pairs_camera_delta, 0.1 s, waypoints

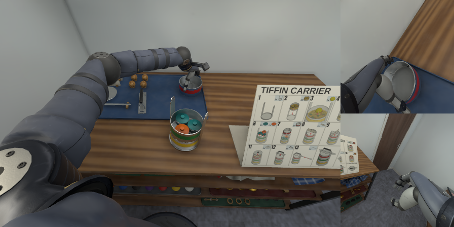R 556 307 24, 18 40 90, 85 -52 6, 26, tips 15 26 124, 24 67 125, 6 67 125, -10 40 66, -21 39 59. L 114 -165 794, 0 66 75, -52 64 -57, 96, tips 15 31 112, 21 -124 112, 4 -125 114, -12 -125 109, -29 -120 89. Head 30 49. Camera 544, 0 -66 -75

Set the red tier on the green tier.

R: position x=+0 y=+0 z=+0 rotation rx=+0.0 ry=+0.0 rz=+0.0 thumb thumb_x=+0 thumb_y=+0 thumb_z=+0 index index_x=+0 index_y=-1 index_z=+0 middle middle_x=+0 middle_y=+0 middle_z=+1 ring ring_x=+0 ring_y=+0 ring_z=+0 little little_x=+0 little_y=+0 little_z=+0 | L: position x=+0 y=+2 z=+3 rotation rx=+0.1 ry=-0.4 rz=-0.5 thumb thumb_x=+0 thumb_y=-2 thumb_z=+1 index index_x=+0 index_y=+2 index_z=+2 middle middle_x=+0 middle_y=+3 middle_z=+2 ring ring_x=+0 ring_y=+2 ring_z=+2 little little_x=+0 little_y=+0 little_z=+0 | head pan=-0.4 tilt=+0.0
